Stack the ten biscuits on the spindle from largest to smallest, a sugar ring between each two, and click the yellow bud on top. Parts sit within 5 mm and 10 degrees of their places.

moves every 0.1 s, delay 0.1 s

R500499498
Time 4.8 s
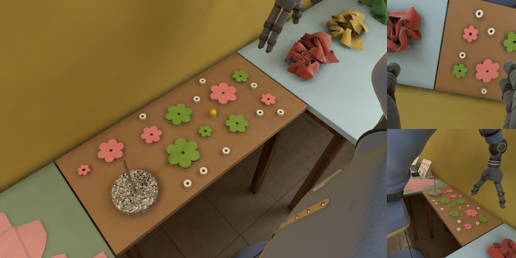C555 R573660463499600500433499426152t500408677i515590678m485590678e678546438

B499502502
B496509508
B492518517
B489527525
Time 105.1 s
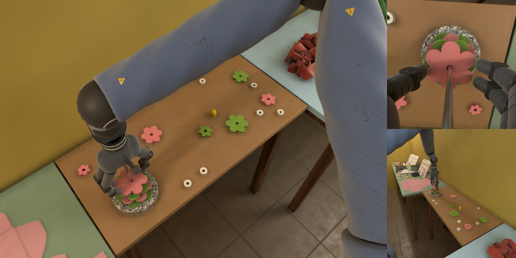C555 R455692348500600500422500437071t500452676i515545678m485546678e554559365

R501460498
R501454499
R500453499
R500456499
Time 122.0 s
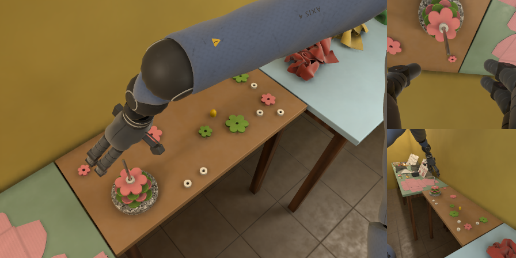C555 R455661350460591512439483423132t500424680i515578681m485578681e592559368

hold
hold
R501488499t500504499i500497499m500497499
R503479501t500512500i500489500m500489500
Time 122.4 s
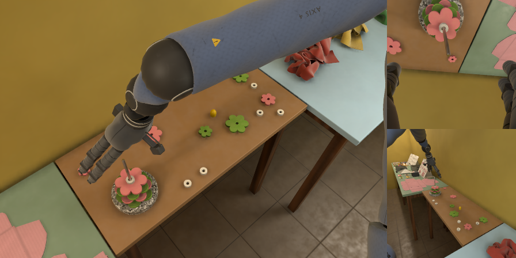C555 R455660350460591512439483423152t500409677i515590678m485590679e593559367

R513479508500501499500t500513500i500489500m500489500
R525488516499502498500t500511500i500489500m500489500
R532501523498503497500t500507500i500489500m500490500
R536514527498504495500t500505500i500489500m500490500
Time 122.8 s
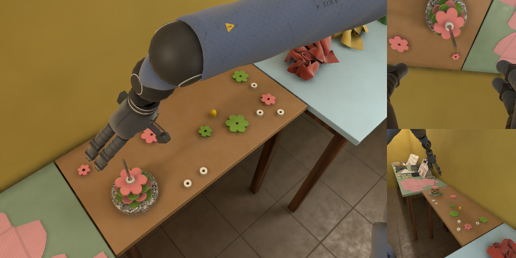C555 R462654355461591512438483424130t500424677i515576678m485576679e603561368

R537522528498505494500t500505500i500489500m500490500
R537523527498505494500t500506500i500489500m500490500e522512502
R536523526498505494500t500507500i500489500m500490500
R537523527498506494500t500507500i500489500m500490500
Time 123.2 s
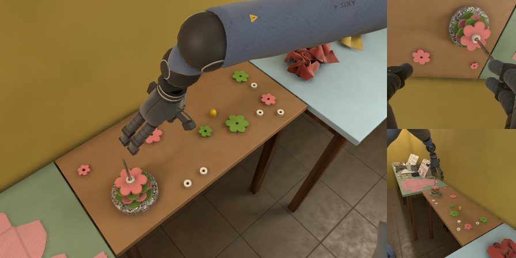C555 R478664367469594510432485429111t500430677i515563678m485564679e614567369

R537524527498506493500t500508500i500489500m500489500
R537524527498506493500t500508500i500489500m500489500
R536524527498505494500t500509500i500495500m500491500
R536524527497505494500t500509500i500496500m500496500
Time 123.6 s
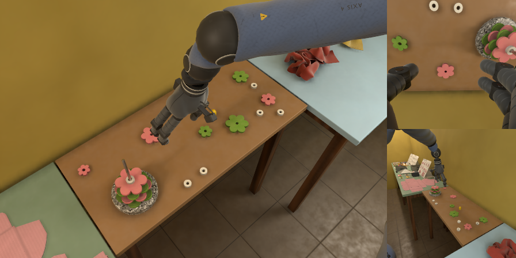C555 R494675379478597508425489435089t500439677i515550678m485552679e621569367

R537524527497505494500t500509500m500497500
R536523527498506494500t500497500i500499500m500499500
R536523527498506493500t500501499i500496499m500495499
R536523527498505494500t500503500i500499500m500499500
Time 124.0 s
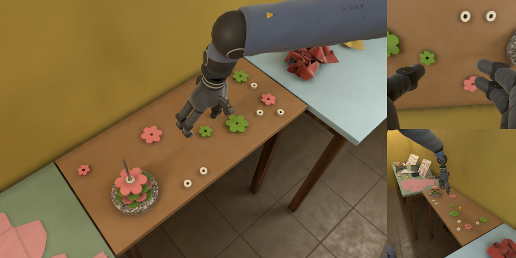C555 R509686391486599505419492442081t500445677i515548678m485548679e625569366

R537524527498505494500t500504500
R536523527498505494500t500505500m500501500
R536524527498505494500i500497500m500497500
R535526525499504495500i500500499m500500499
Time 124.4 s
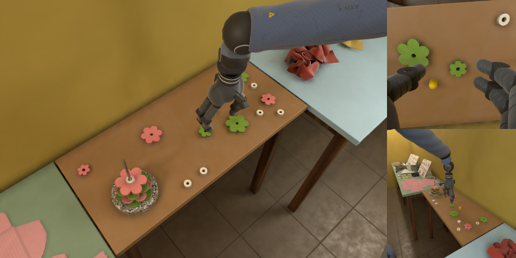C555 R525697403495600501415497448075t500449677i515547678m485547678e626570366

R531528522499503496500i500501500m500501500
R525529518i500502500
R516525510
R508518504
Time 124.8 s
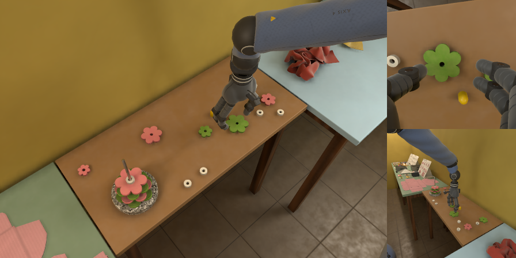C555 R538711413500600499413499451074t500451677i515547678m485547678e626573368

R502508500
hold
hold
hold
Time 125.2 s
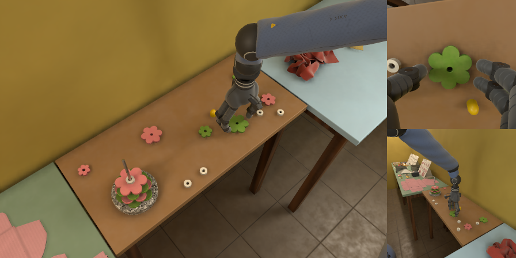C555 R538714413500600500413500451074t500451677i515547678m485547678e625574368

hold
R501503500t500508500i500492500m500492500
R500506502500501500500t500512500i500488500m500488500
R500504501t500512500i500488500m500488500
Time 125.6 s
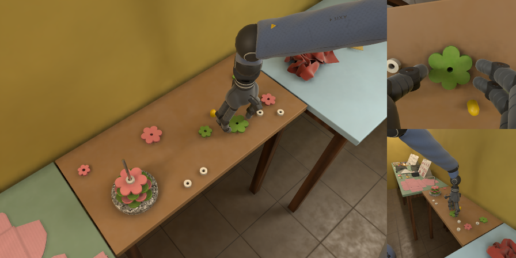C555 R538716414500600500413500451063t500457677i515542678m485542678e625575369

R500500500t500512500i500488500m500488500
Ri500492500m500499500
R501499499t500505499i500496499m500495499
Rt500509497i500494498m500493498
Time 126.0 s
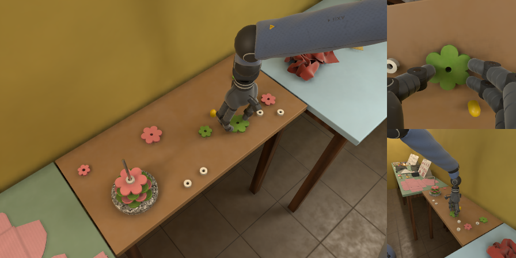C555 R538716414500600500412500452049t500464677i515534678m485536678e625575369

Rt500512496i500492498m500490498
R500499499
hold
R501498499
R500496499
R498488497
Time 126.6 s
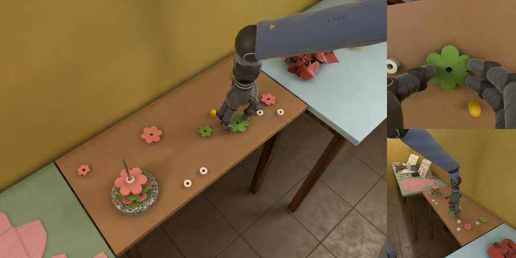C555 R538716414500600500412500452048t500464676i515535678m485535678e625575369

R494478494
R485469486
R475466478500501500500
R469467474500503499500
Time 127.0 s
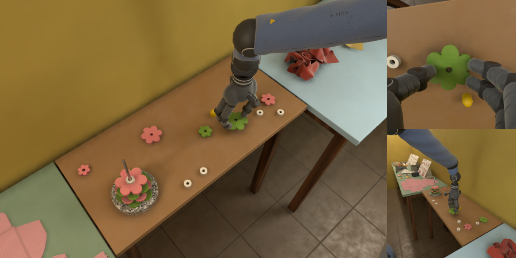C555 R533706410500600500412500452048t500464676i515535678m485535678e624572368

R464470471500505499500e483499506
R463472470500505500500e481501507
R463472469499505500500e480503508
R463472469499505500500
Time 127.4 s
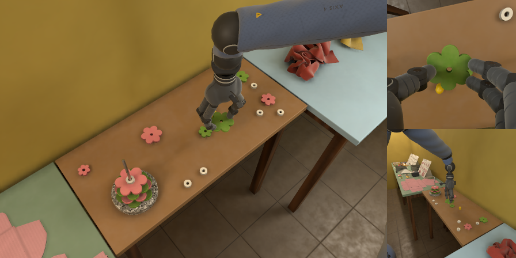C555 R518693398500600501409500458048t500464676i515535678m485535678e617571370

R463472469500506500500
R463471469500506500500
R463471469499505500500
R462471469499505501500
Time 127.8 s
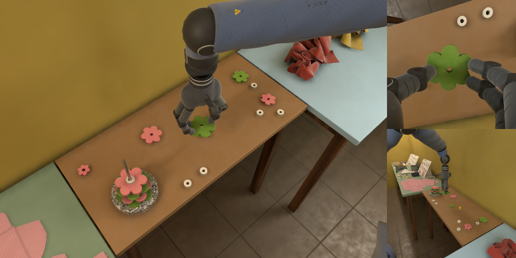C555 R502681385500600501406501466048t500464676i515535678m485535678e606571372

R462472469499505501500e467490500
R464472470500505500500e465473490
R465472470500505500500e465463482
R464472469499505501500e466468483
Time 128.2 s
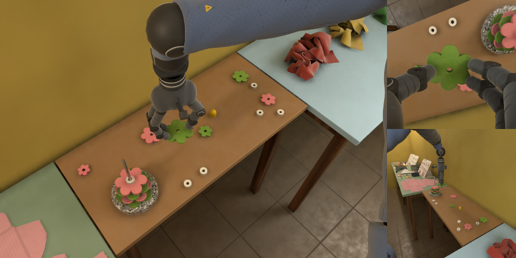C555 R486670372501600501404501473048t500464676i515535678m485535678e590559368

R464473469499505501500
R462476470499505501500
R461480469499505501500
R461487468499504501500
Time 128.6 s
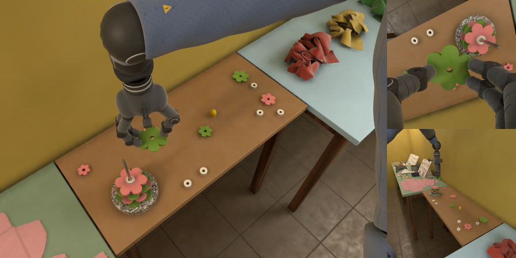C555 R469660359501600500402501481048t500464676i515535678m485535678e574549361

R464494470
R476504479500501501500
R489512490
R499510498
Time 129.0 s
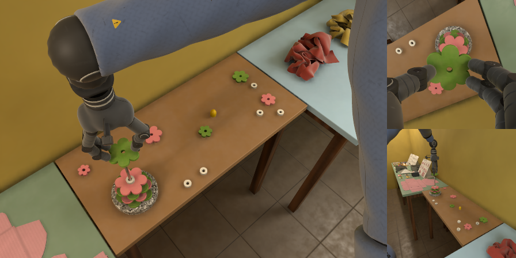C555 R456659348501600501401501484048t500464676i515535678m485535678e562546358

hold
hold
hold
R499502497
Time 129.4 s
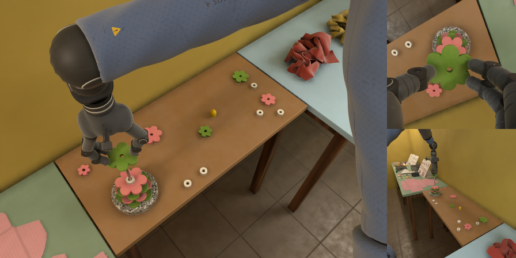C555 R456662349500600500401500484048t500464676i515535678m485535678e562547359

R499505497
R500507499
R501506499
R501506499
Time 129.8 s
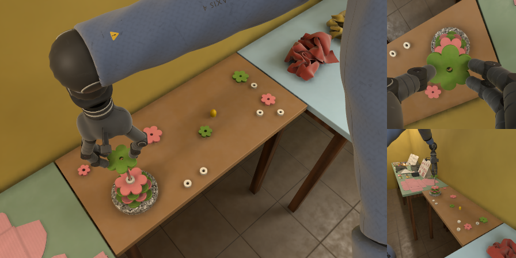C555 R455664348500600500401500484048t500464676i515535678m485535678e561549360

R501506498
R500509498
R500512499
R500520499
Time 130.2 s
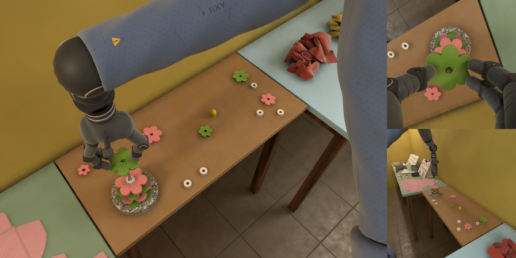C555 R455668348500600500401501484048t500464676i515534678m485534678e560550361

R501527499
R501532498
R501533498
R501528498
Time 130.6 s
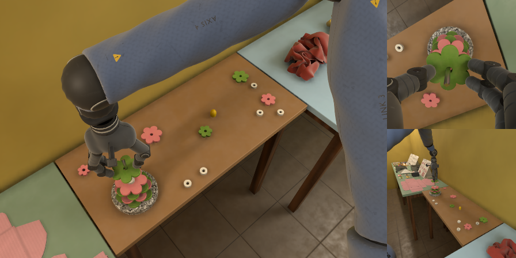C555 R455681348501600500401501484048t500464676i515534678m485534678e556557365

R501521499
R501514499
R501509498
R501504499500500501500
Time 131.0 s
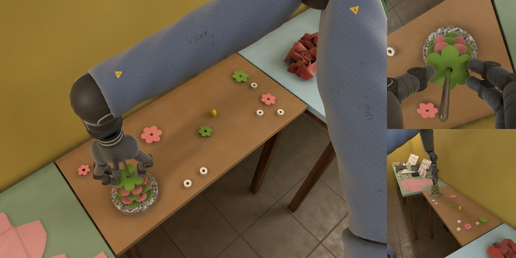C555 R455691348501600500401501484048t500464676i515534678m485534678e554560367

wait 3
Rt500510498i500493498m500493498
R501499498t500503499i500499499m500499499
Rt500494500i500506500m500506500
Rt500492500i500509500m500509500
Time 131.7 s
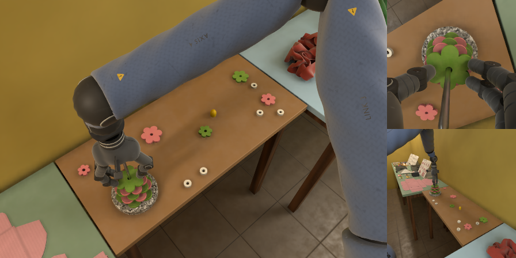C555 R455692348500600500401500484048t500464676i515534678m485534678e554561367

Rt500491500i500509500m500509500
R501496499i500505500
R501487499t500498500m500502500
R501476499
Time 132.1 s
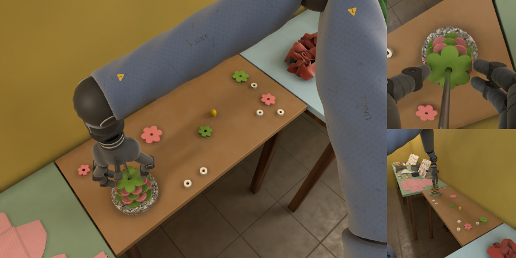C555 R455691348500600500401500484065t500455676i515543678m485543678e555560367

R500463499
R500454499
R500450499
R500452499
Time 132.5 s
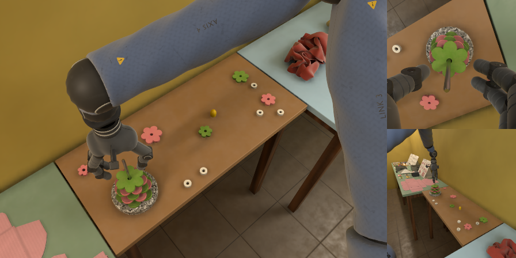C555 R455674348499600500401499484065t500455676i515543678m485543678e560552363

R501463499
R501475499
R501488499
hold
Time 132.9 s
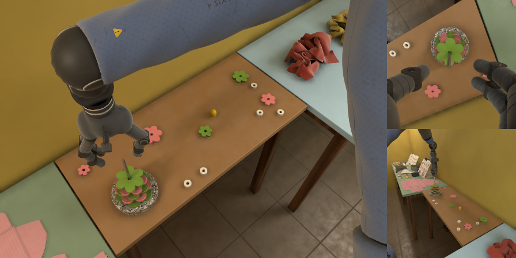C555 R455661348499600500401499484065t500455676i515543678m485543678e563547359

R501499499
hold
R501498499
Rt500493503i500507502m500507502
Rt500480505i500522504m500522504
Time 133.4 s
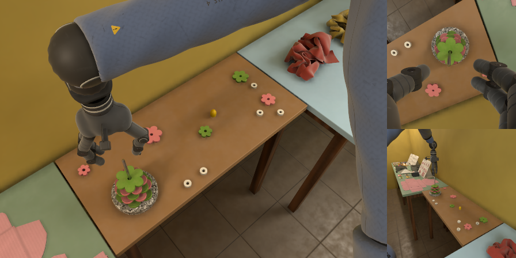C555 R455661348500600500401500484066t500455676i515543678m485543678e562547359

Rt500462503i500532503m500532503
Rt500464499i500540498m500540498
Rt500473496
Rt500487496i500517496
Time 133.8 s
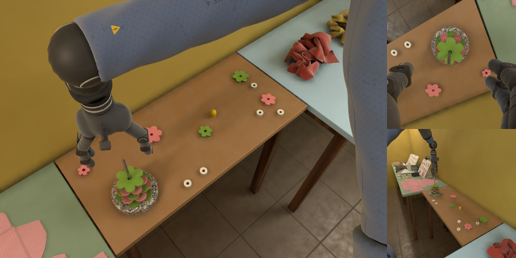C555 R455661348500600500401500484140t500418680i515580681m485580681e562547359

Rt500493497
hold
R501497499t500503500i500496500m500497500
R504490502t500512500i500487500m500489500
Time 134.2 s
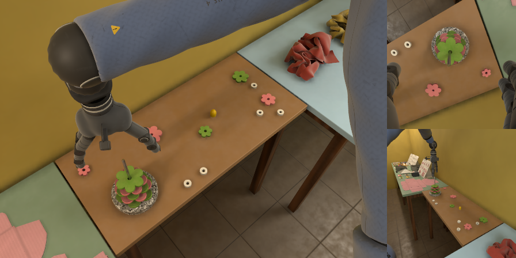C555 R455661348500600500401500484152t500408676i515590678m485590678e562547359

R508485506t500513500m500489500
R519492518500499500500t500511500i500489500m500490500e519502504
R529503529500497500500t500507500i500489500m500490500
R534512536500496500500t500506500i500488500m500490500e531508508
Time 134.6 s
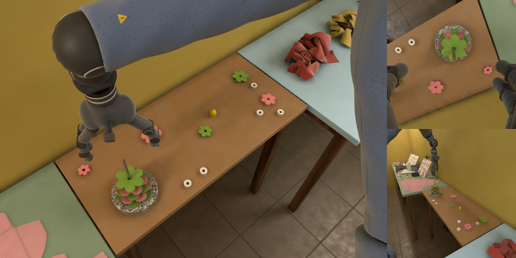C555 R461658354500600500401500483131t500423677i515576678m485577679e571548360

R535515536500496500500t500505500i500488500m500490500e529502503
R536516535500495500500t500506500i500489500m500490500e529506505
R536516535501494500500t500507500i500488500m500490500
R535517536501494500500t500508500i500488500m500490500
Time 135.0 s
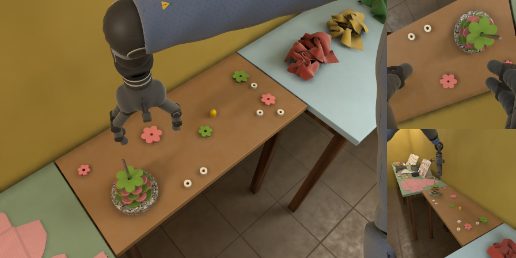C555 R475665370499600499403499476111t500430677i515562678m485565679e585551363

R535518536501495500500t500508500i500488500m500490500
R535518536501495500500t500508499i500488496m500489499
R535517535501494500500t500509500i500488491m500489500e523511505
R535517535501494500500t500509500i500488486m500489494e521509503
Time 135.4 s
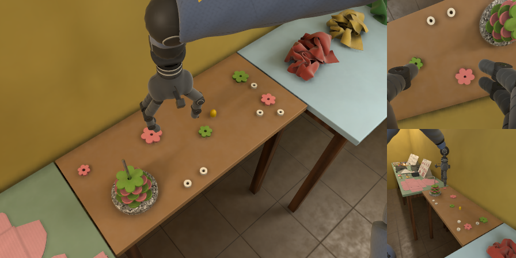C555 R490674386498600498405498468088t500439677i515546676m485552678e598557366

R535516535501495500500t500509500i500488485m500488488e519508502
R535517535500495500500t500509499i500489490m500487483e517508502
R535517536500495500500t500511492i500490495m500489487
R535517536501494500500t500512488m500489493
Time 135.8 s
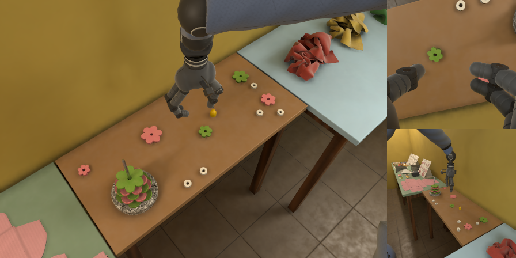C555 R505682402498600498408497460062t500450676i515531661m485536665e607560366

R535517536501494500500t500513484i500495500m500490498
R535516535501495500500t500512488i500497500m500494499
R535517535501495500500t500509493m500496499
R535517535501494501500t500507498m500498500
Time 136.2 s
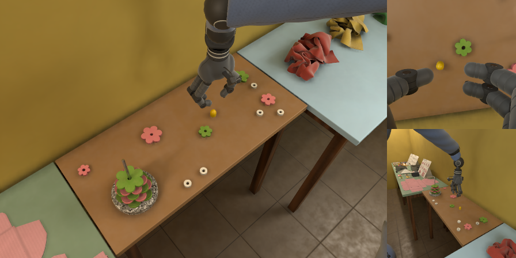C555 R520690418498600497412497452037t500466660i515526660m485526660e612562366

R535517536501494501500t500505500
R535517536501495500500t500494503e499507504
R534517535501495500500t500503500
R534516535501495500500
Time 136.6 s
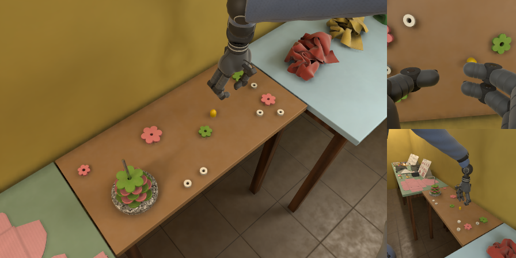C555 R535699434497600497417496445034t500469660i515525660m485525660e614565367

R535516535501495500500
R535518536501495500500
R534519534501496500500
R531522531501497500500
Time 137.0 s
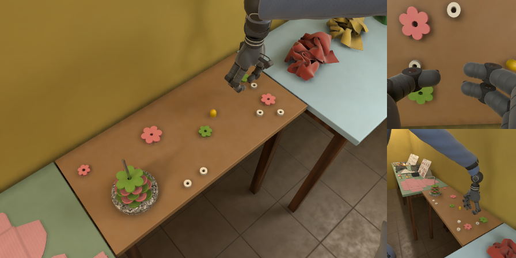C555 R550707450496600496421495438029t500474659i515525660m485525660e613570370

R526526526
R516524516
R507518506
R502509500
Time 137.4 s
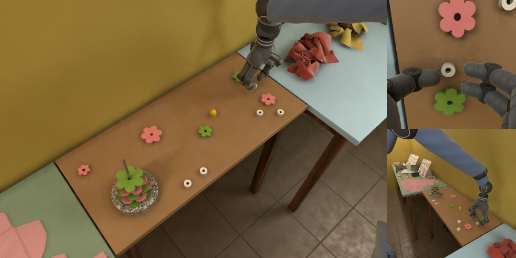C555 R559718459496600496423495437029t500474659i515525660m485525660e612577374

R501501499501500500500
hold
hold
hold
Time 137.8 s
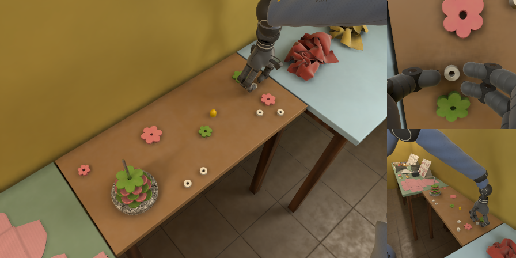C555 R559719460497600497423495437029t500474659i515525660m485525660e612577374

hold
hold
hold
R500498499
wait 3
R501505499t500504500i500495500m500495500
R501510499
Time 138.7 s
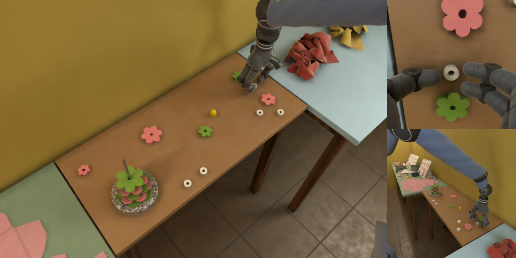C555 R559720460497600497423495437028t500474659i515524660m485524660e612578375

R501507499t500504500i500495500m500495500
Rt500503500i500495500m500495500
R501498499t500503500i500495500m500495500
Rt500503500i500495500m500495500
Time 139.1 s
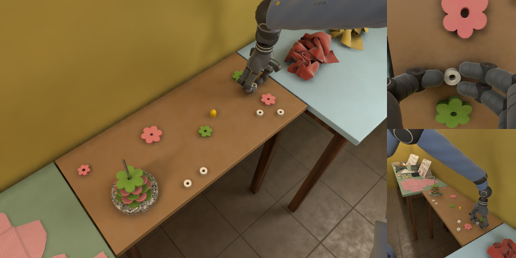C555 R559723460497600497423495437017t500479659i515518660m485518660e612579375

Rt500504500i500495500m500495500
Rt500498500i500495500m500500499
Rt500500499i500499500m500499499
R500499499t500503498i500498499m500497498
